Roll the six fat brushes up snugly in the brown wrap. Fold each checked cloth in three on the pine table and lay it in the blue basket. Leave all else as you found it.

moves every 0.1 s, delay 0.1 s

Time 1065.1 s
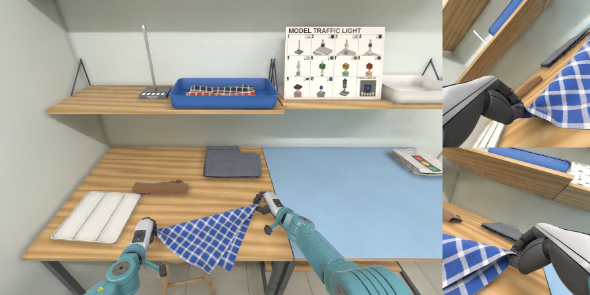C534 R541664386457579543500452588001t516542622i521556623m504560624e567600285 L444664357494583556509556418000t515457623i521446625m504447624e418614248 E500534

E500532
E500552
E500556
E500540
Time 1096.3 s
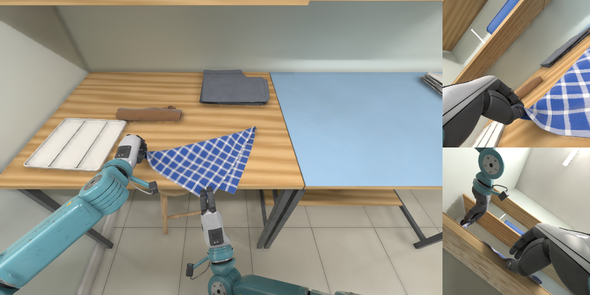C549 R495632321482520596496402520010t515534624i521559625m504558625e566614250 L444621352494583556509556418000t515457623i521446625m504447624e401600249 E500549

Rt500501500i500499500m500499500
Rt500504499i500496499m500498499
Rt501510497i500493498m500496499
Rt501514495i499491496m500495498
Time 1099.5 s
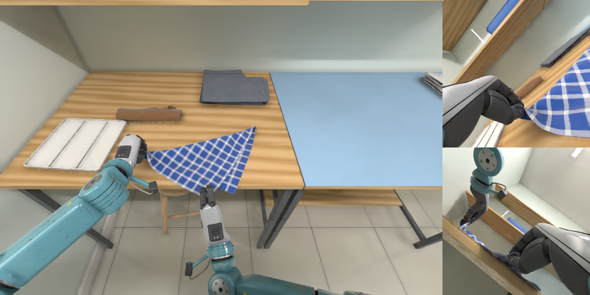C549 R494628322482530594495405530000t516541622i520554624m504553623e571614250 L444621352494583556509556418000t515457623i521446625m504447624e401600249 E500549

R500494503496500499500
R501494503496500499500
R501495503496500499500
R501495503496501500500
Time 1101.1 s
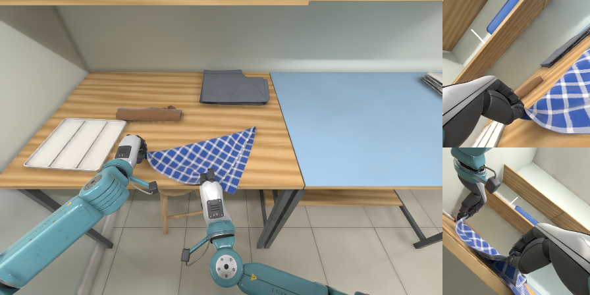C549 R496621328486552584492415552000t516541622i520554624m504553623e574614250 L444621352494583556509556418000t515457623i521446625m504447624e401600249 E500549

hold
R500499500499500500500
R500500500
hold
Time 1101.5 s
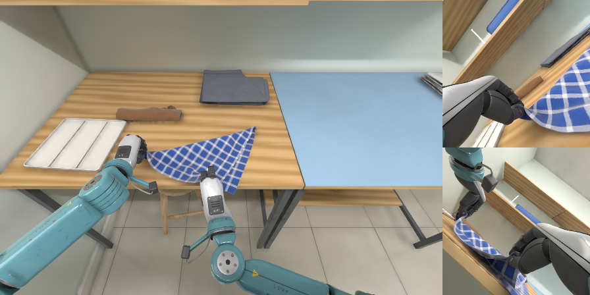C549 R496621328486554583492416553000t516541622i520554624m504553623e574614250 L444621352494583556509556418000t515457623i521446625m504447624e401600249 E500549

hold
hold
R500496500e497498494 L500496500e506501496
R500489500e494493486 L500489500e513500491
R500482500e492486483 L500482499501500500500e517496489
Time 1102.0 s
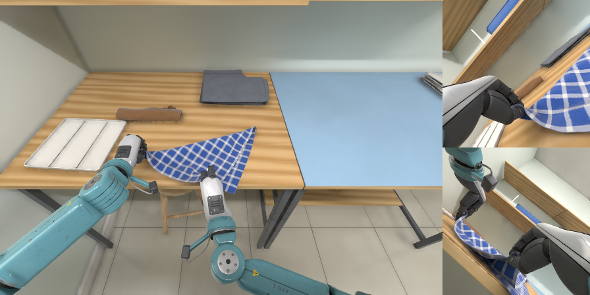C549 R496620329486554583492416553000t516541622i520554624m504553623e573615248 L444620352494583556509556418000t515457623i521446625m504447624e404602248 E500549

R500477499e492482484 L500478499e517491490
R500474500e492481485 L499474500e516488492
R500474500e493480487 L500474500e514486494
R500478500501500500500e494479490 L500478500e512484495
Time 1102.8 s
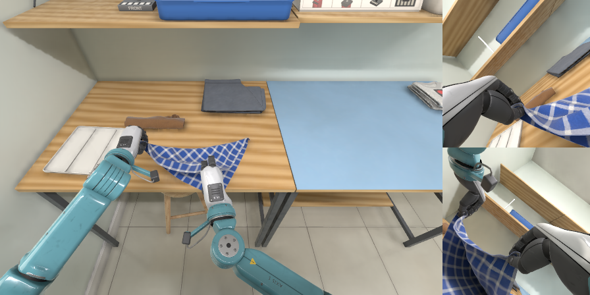C549 R496618336487553584492415553000t516541622i520554624m504553623e567616245 L444618359494582557509557418000t515457623i521446625m504447624e415609249 E500549

R500481500e496479494 L500481500e510483496
R500480500e495479493 L500481500e510483496
R500480500e495479494 L500480500e510482497
R500480499499500500500e495479494 L500480500e511483497
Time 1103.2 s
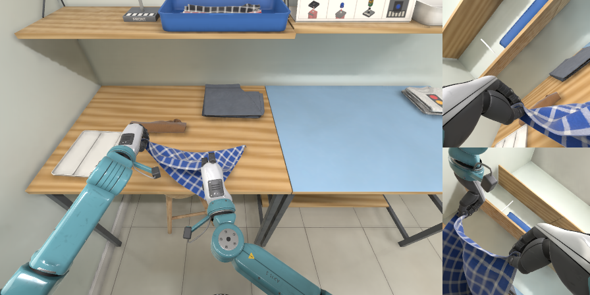C549 R496619339487553584492415553000t516541622i520554624m504553623e565616245 L444619362495582557509557418000t515457623i521446625m504447624e419610250 E500549

R500481500e495479493 L499481500e512483496
R500484500e495479494 L500485500e514484495
R500491500e495483494 L500491500499500500500e515488495
Re496493495 Le511496497
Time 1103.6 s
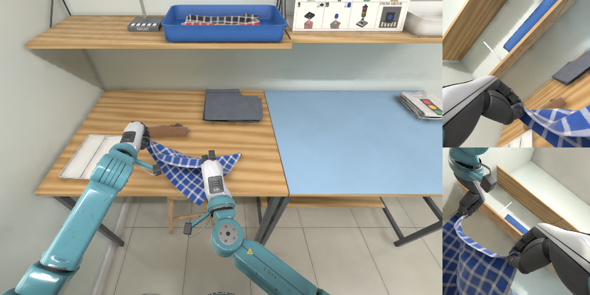C549 R496620341487554583492416553000t516541622i520554624m504553623e563615245 L444620364495582557509557418000t515457623i521446625m504447624e425611251 E500549

hold
hold
hold
hold
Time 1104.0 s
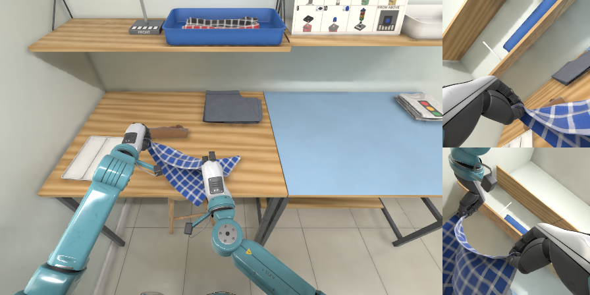C549 R496621341487554583492416553000t516541622i520554624m504553623e563616244 L444621365494583556509556418000t515457623i521446625m504447624e426612250 E500549

hold
hold
R501497501499500500500 L501497500
R503494502498501500500 L503494499
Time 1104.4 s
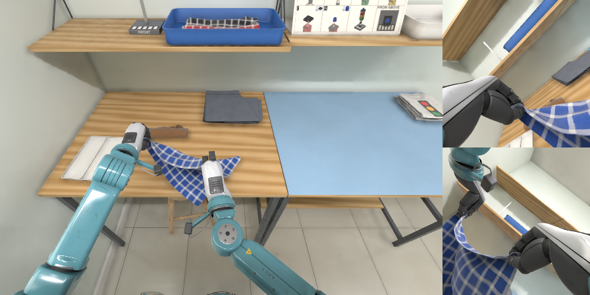C549 R496621341487554583492416553000t516541622i520554624m504553623e563616244 L444621365494583556509556418000t515457623i521446625m504447624e426612251 E500549

R506490503497501499500 L505490499
R509486504496501499500 L506488499499501500500
R511483505495501499500e506499506 L507484499
R511482506495502499500e510498514 L507482499499501500500
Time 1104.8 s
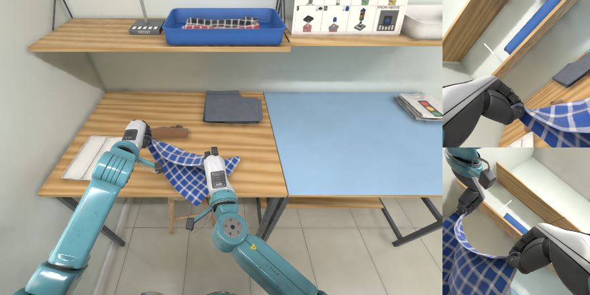C549 R500616343489559580492419559000t516541622i520554624m504553623e564616244 L447616364495583556508556417000t515457623i521446625m504447624e426612252 E500549

R512481507495502499500e508497514 L508482499499501500500
R512481507494501499500e505498511 L508482499499502500500
R512480507494501499500e504498512 L509482499499502500500
R512481507495502499500t501508497e507496518 L509483499499501500500
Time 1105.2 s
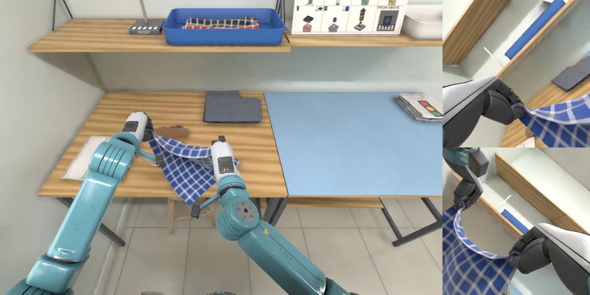C549 R504609345491565575492424565000t516541622i520554624m504553623e566615250 L450609364496584555506555416000t515457623i521446625m504447624e426611256 E500549

R513481507495502500500e511494522 L510482499499501500500
R513482507494502500500e510493522 L510483499498501500500
R513483508494502499500e510492522 L510482499499501500500
R513483508495501499500e512490525 L510483499499501500500
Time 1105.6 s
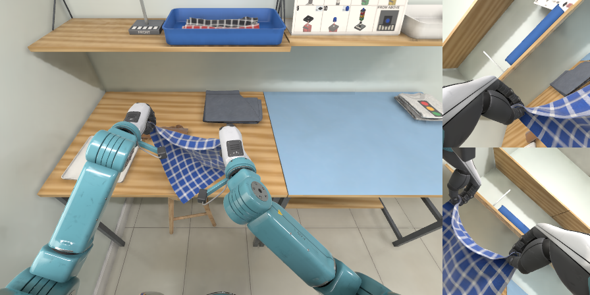C549 R509601348493571570494430571000t516541622i520554624m504553623e571612259 L454602363497585553505553415000t515457623i521446625m504447624e428610261 E500549

R514483508495501499500e515488526 L511484499499501500500
R514483508495502500500e514486525 L512484499499502500500
R514484508495502500500e509488521 L512484499
R514484508495502500500e505491517 L511483499499501500500
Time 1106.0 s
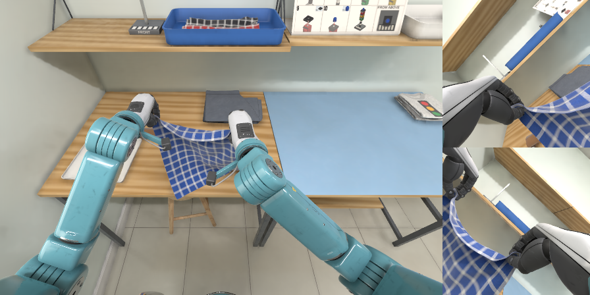C549 R515595351495576565495435576000t516541622i520554624m504553623e576607270 L459595363498585552503552415000t515457623i521446625m504447624e430608266 E500549

R514483509495502499500e502491515 L511484500499501500500
R514483509495502499500 L512484500499501500500e500491515
R514484509495501500500 L512484499499501500500e494489517
R514484509495501500500 L512484499499501500500e499490516
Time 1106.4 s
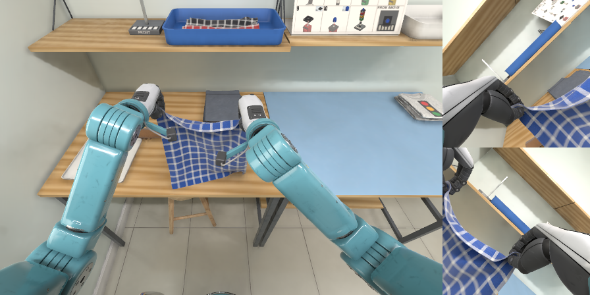C549 R522587355497581558496442581000t516541622i520554624m504553623e577603276 L465587362498586551501551414000t515457623i521446625m504447624e431605273 E500549

R515484509496502500500 L513485500499501499500e505492515
R515485509496502500500 L514485500e503490516
R516486509496502499500 L513485500499501500500e500487517
R516485509496502499500 L513486500e502487516
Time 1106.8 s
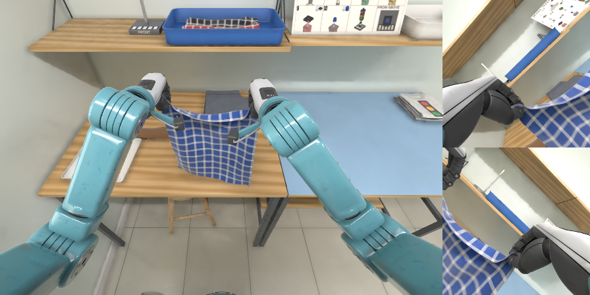C549 R529581359499585553498447585000t516541622i520554624m504553623e578599282 L470580362499587550501550413000t515457623i521446625m504447624e432600279 E500549

R514487509496501500500 L513488500499500500500e501488515
R513490508497501500500 L511489500e499487515
R510492506498501500500 L508491500499500500500e499490511
R506494503498501500500 L505494500
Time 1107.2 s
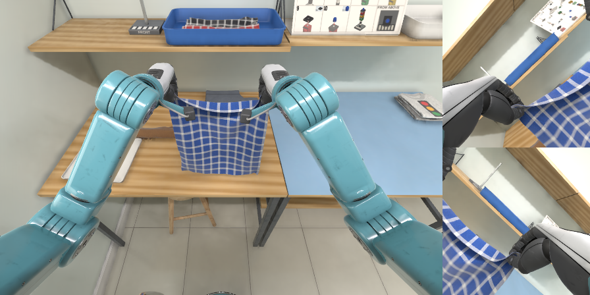C549 R534576362500587549499451587000t516541622i520554624m504553623e579595286 L475576362499587549501549413000t515457623i521446625m504447624e432595285 E500549

R503497501 L503497500
hold
hold
hold
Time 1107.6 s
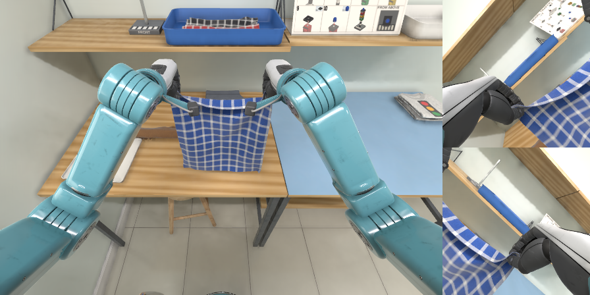C549 R535575362500588548500452588000t516541622i520554624m504553623e579594286 L476575362499588548500548412000t515457623i521446625m504447624e433595286 E500549

hold
hold
hold
hold
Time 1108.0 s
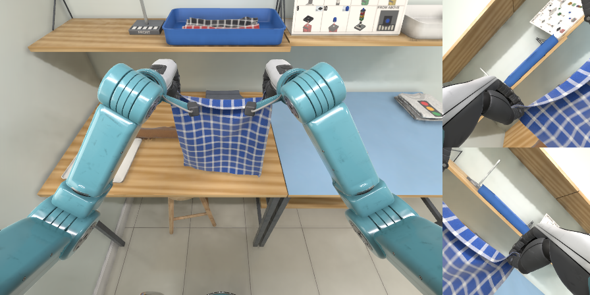C549 R535575362500588548500452588000t516541622i520554624m504553623e579594286 L476575362499588548500548412000t515457623i521446625m504447624e433595286 E500549

hold
hold
E500495
E500484
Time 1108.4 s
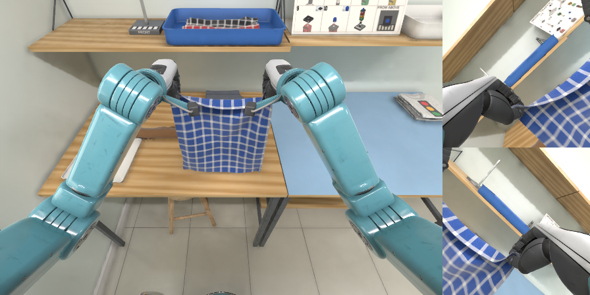C548 R535575362500588548500452588000t516541622i520554624m504553623e579594286 L476575362499588548500548412000t515457623i521446625m504447624e433595286 E500548

E500476
E500478
hold
hold
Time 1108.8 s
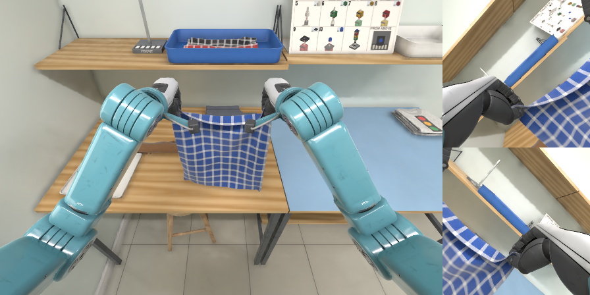C544 R535577362500588548500452588000t516541622i520554624m504553623e579595286 L476577361499588548501548412000t515457623i521446625m504447624e433596285 E500544

hold
hold
hold
hold
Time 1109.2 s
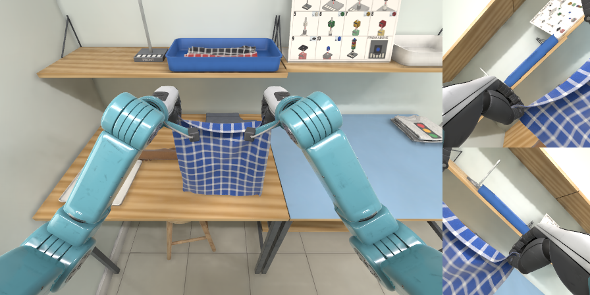C543 R535577361500588548500452588000t516541622i520554624m504553623e579596286 L476577361499588548501548412000t515457623i521446625m504447624e433596285 E500543

hold
hold
hold
hold
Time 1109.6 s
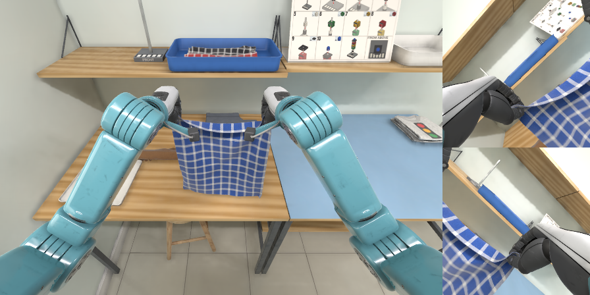C543 R535577361500588548500452588000t516541622i520554624m504553623e579596286 L476577361499588548501548412000t515457623i521446625m504447624e433596285 E500543

hold
hold
hold
hold
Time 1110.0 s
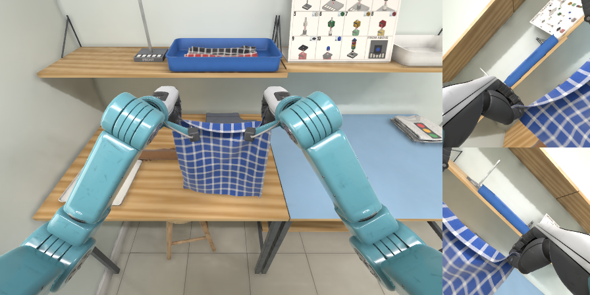C543 R535577361500588548500452588000t516541622i520554624m504553623e579596286 L476577361499588548501548412000t515457623i521446625m504447624e433596285 E500543

hold
hold
hold
R500500500500499501500 L500500500500500499500
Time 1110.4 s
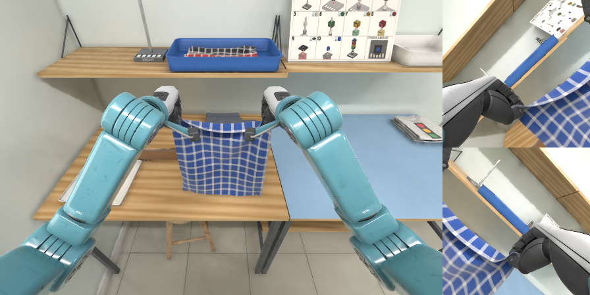C543 R535577361500588548499452588000t516541622i520554624m504553623e579596285 L476577361499588548501548412000t515457623i521446625m504447624e433596285 E500543

R501500501500499502500
R502501501500499503500 L499501500499501497500
R502501500499498504500 L498501500499502496500
R501501500499497505500 L498501500499502496500
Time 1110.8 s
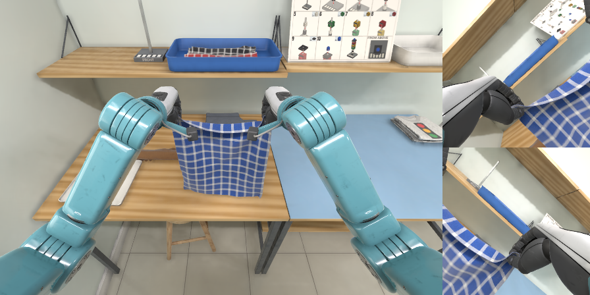C543 R535577362495588547500453588000t516541622i520554624m504553623e580596285 L475577361504588548501547412000t515457623i521446625m504447624e432597284 E500543

R501501500499497506500 L499501500499502496500
R502501500499498506500 L499501500499503495500
R502501500499497506500 L498501500499503495500
R502501500499497506500 L498501500499502495500
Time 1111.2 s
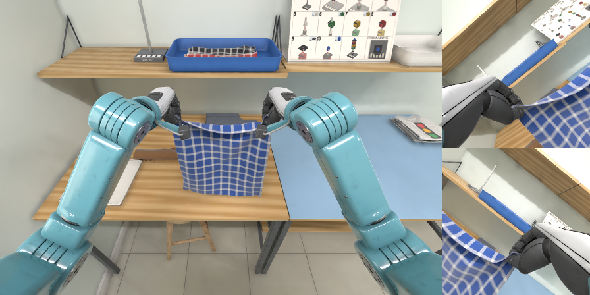C543 R536578362484588545500454589000t516541622i520554624m504553623e582598283 L475578361512588546501546411000t515457623i521446625m504447624e431598283 E500543

R502501500499497506500 L498501500499502495500
R502501500499497506500 L498501500499502495500
R502501500498497506500 L498501500499502495500
R502502501498497506500 L499501500498503495500
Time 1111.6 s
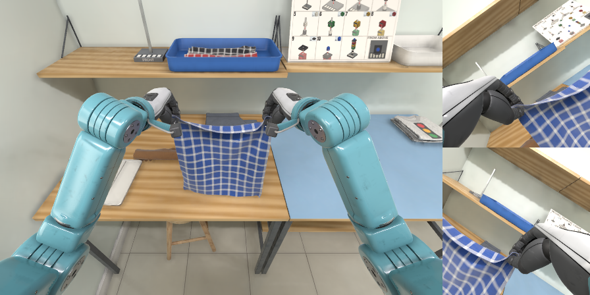C543 R536578362475587542500456590000t516541622i520554624m504553623e583599281 L475578361520588544502544410000t515457623i521446625m504447624e430599281 E500543

R502502501499498506500 L498501501498503495500
R502501500499498506500 L498502501499502495500
R501501500499497506500 L498501500499502495500
R501502501499497506500 L499501500499502495500
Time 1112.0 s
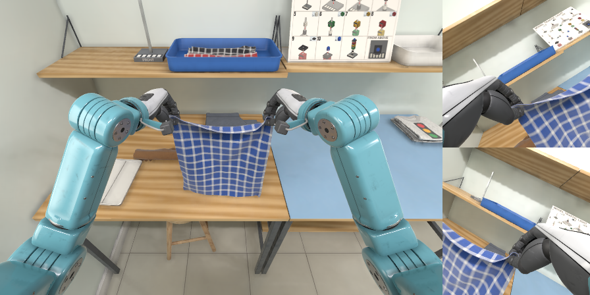C543 R536579362466585540500457590000t516541622i520554624m504553623e584600279 L474579361527587541501542409000t515457623i521446625m504447624e429600280 E500543

R502502501499497506500 L499502500499502495500
R502501500499497506500 L499502500499503495500
R502501500499497506500 L498501500499503495500
R502501500499497506500 L498501501499502496500
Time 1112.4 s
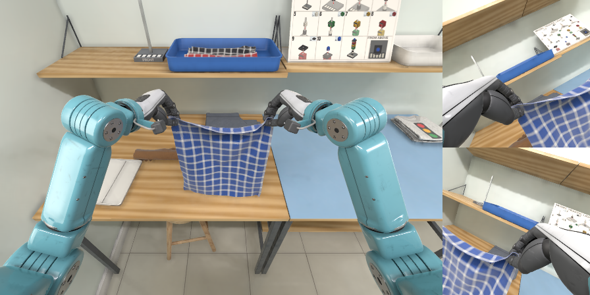C543 R537579362457582537500459591000t516541622i520554624m504553623e585601277 L474579361535585539501541409000t515457623i521446625m504447624e428601279 E500543

R502502501499497506500 L498502501499502496500
R502502501499498505500 L498502500499502496500
R501502500499498504500 L499501500499502496500
R501500500499498504500 L499500500499502497500
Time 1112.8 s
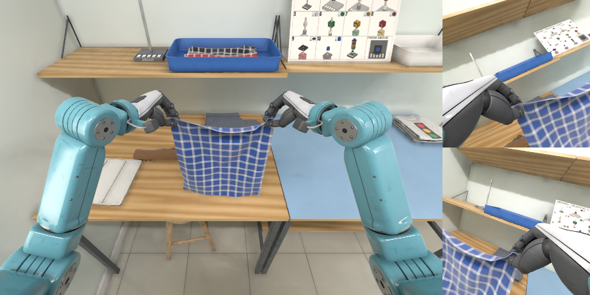C543 R537580362449579534500460592000t516541622i520554624m504553623e586602276 L474580361542583536501539408000t515457623i521446625m504447624e427601278 E500543

R501500500 L499500500499501498500
hold
R500501500
hold
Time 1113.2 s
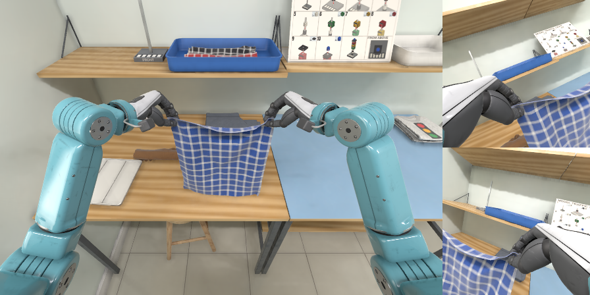C543 R537580362448578533500461592000t516541622i520554624m504553623e586602276 L473580361543583535501539408000t515457623i521446625m504447624e427601277 E500543

hold
hold
hold
hold
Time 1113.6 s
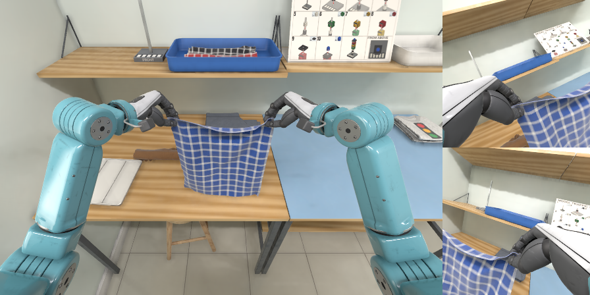C543 R537580362448579533500461592000t516541622i520554624m504553623e586602276 L473580361543583535501539408000t515457623i521446625m504447624e427601277 E500543

hold
hold
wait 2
R500500502 L500501502
R500500505 L500501505
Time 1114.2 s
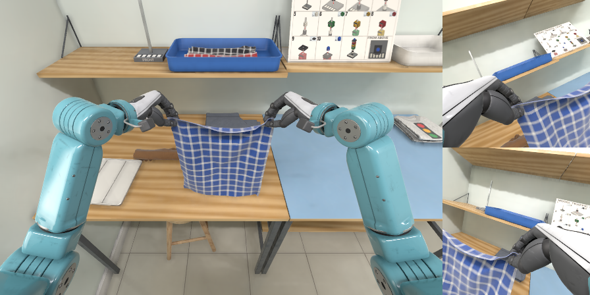C543 R537580362448579533500461592000t516541622i520554624m504553623e586602276 L473580361543583535501539408000t515457623i521446625m504447624e427601278 E500543

R500501509499500500500 L500501509499500500500
R500502512498500500500 L499501512
R501502515 L499502515499500500500
R501501517498500500500 L499502517498500500500
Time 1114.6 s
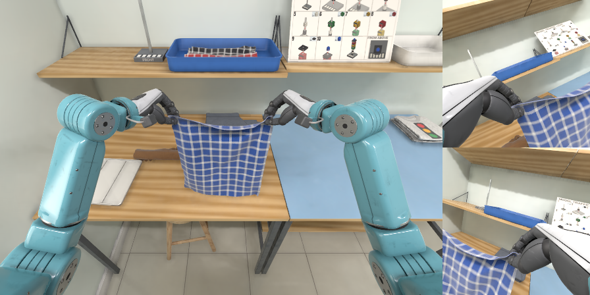C543 R537581367448579532500463593000t516541622i520554624m504553623e586600279 L473581366543584534501537407000t515457623i521446625m504447624e428599280 E500543

R501501517 L499502517
R500502517498500500500 L499502517499500500500
R500502517 L499502517498500500500
R501502517498500501500 L499502517
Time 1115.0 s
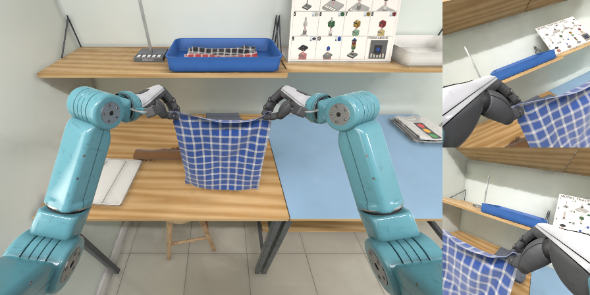C543 R538581373448580529499465594000t516541622i520554624m504553623e584596284 L473581373543584532500535406000t515457623i521446625m504447624e429596284 E500543

R501504515498500501500 L499504516498500500500
R501505513498500500500 L499506513
R501508508498500499500 L499507509498500499500
R500510504498500500500 L499510504498500500500
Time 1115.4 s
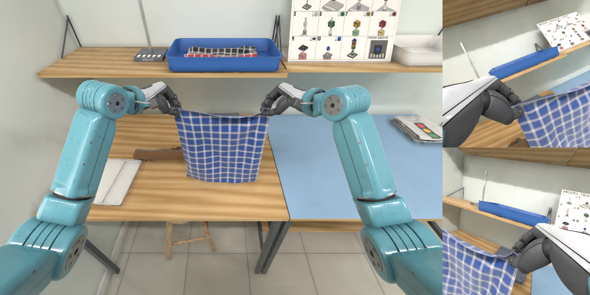C543 R538583379447581527499468595000t516541622i520554624m504553623e583593287 L472583379543585529500532405000t515457623i521446625m504447624e430593287 E500543

R500512498498500500500 L499511499498500500500
R500512493498500500500 L500512494498500500500
R500510489498500500500 L500510489498499500500
R500509486498500500500 L500509486498499500500
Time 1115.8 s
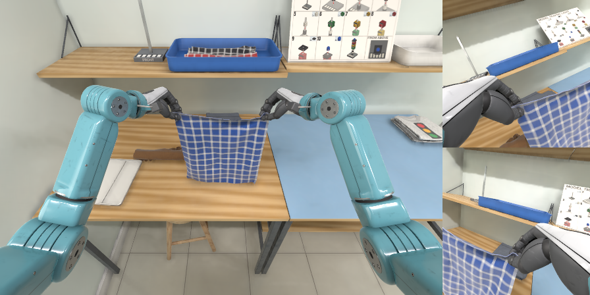C543 R538589377447581524499471596000t516541622i520554624m504553623e583596284 L472589377544586526501529404000t515457623i521446625m504447624e430596285 E500543

R501508485 L500509485498500500500
R501509485498500500500 L500509485
R500509485 L500508486499500500500
R500508485498500500500 L500508486498500500500
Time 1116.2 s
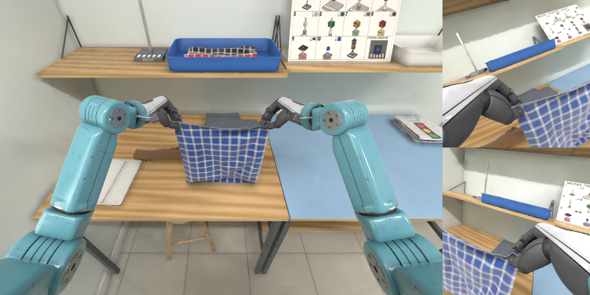C543 R538592371447582522499473596000t516541622i520554624m504553623e585600279 L472592371544587525501527404000t515457623i521446625m504447624e428600280 E500543

R500508486 L500508485
R500508486499500500500 L500509485
R500508485 L500509485499500500500
R500508485 L500508485
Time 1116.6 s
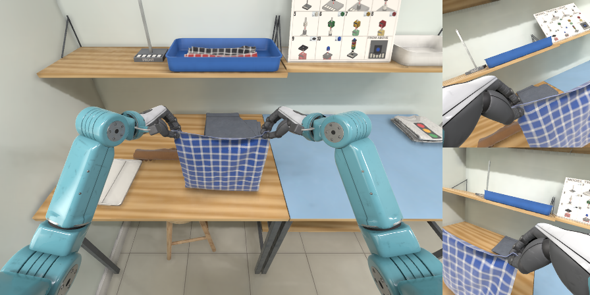C543 R538596365447582521499475597000t516541622i520554624m504553623e586603274 L472596365544587524501526403000t515457623i521446625m504447624e427603275 E500543

R501508485 L500508485
R500508485 L500508485
R500509485 L500508485
R500509485 L500508485
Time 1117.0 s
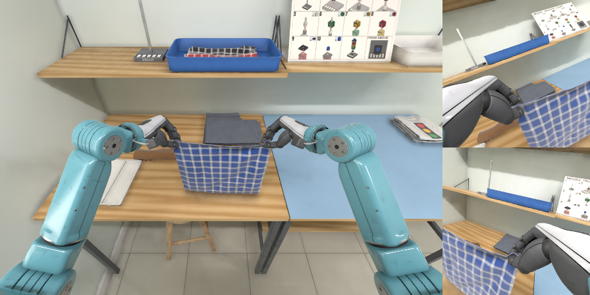C543 R538599358447582521499475597000t516541622i520554624m504553623e587606268 L472600358543587523501525403000t515457623i521446625m504447624e426606269 E500543

R500508485 L500508485
R500508485 L500508485
R500508485 L500508485
R500508485 L500508485
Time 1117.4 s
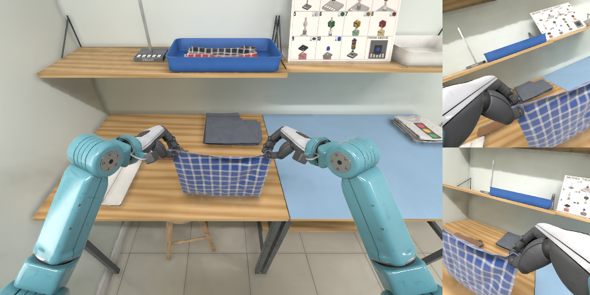C543 R538603352447582521499475597000t516541622i520554624m504553623e589609261 L472602352544587523501525403000t515457623i521446625m504447624e425609263 E500543

R500508485 L500508484
R500507484 L500508484
R500507484 L500508484
R500507485 L500507485
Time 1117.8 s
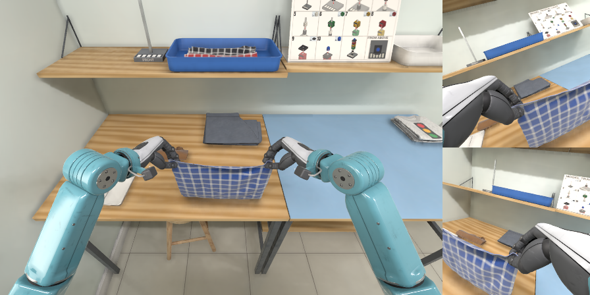C543 R538606345447582521499475597000t516541622i520554624m504553623e590611255 L472606345543587523501525403000t515457623i521446625m504447624e423612256 E500543

R500507485 L500507485
R500507484 L500507484
R500507484 L500507484
R500506484 L500506485
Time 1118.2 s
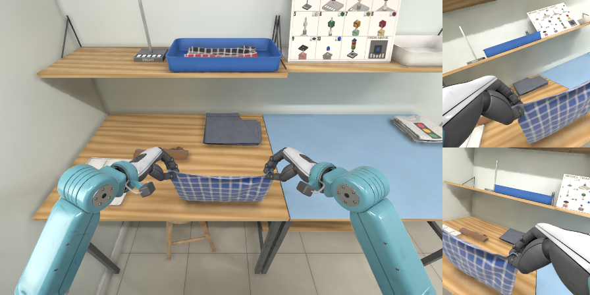C543 R538609338447582521499475597000t516541622i520554624m504553623e591613247 L472609338544587523501525403000t515457623i521446625m504447624e422613249 E500543

R500506486 L500506486
R500506488 L500506487
R500504491 L500504491
R500502494 L500502494
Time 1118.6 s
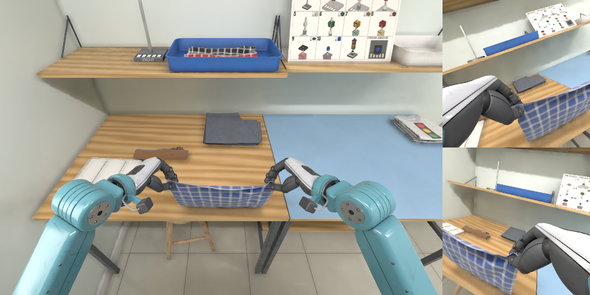C543 R538611333447582521499475597000t516541622i520554624m504553623e592614242 L472612333543587523501525403000t515457623i521446625m504447624e421614243 E500543

R500501497 L500501497
hold
hold
hold
